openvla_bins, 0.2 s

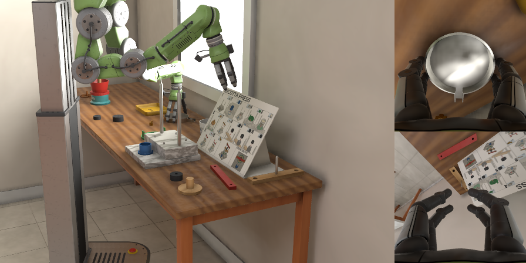R 118 -177 1930, 34 90 28, 10 -33 94, 29, tips 18 -23 146, 18 22 147, -18 22 146, -18 -23 147. L -109 -81 2808, 0 96 29, 38 -27 88, 126, tips 19 74 146, 18 -74 147, -18 -74 147, -18 74 146. Base. Camera 1540, 0 -95 -30

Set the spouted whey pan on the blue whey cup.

128 128 128 128 128 128 59 128 128 128 128 128 128 128 128 128 128 128 128 128 128 128 128 128 128 254 128 124 129 128 131 128 128 131 128 128 125 128 128 128 128
